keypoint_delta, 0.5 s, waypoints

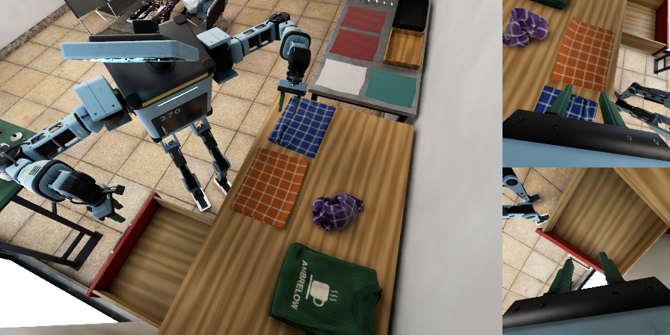R -523 849 321, 11 99 -4, 44 -9 -89, 49. L 110 802 745, -20 82 -54, -94 0 35, 50. Base. Camera 1852, -5 86 51, 100 5 0

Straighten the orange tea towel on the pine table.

R535501515503499510497500497 L501499481511505499516507512 B500500500
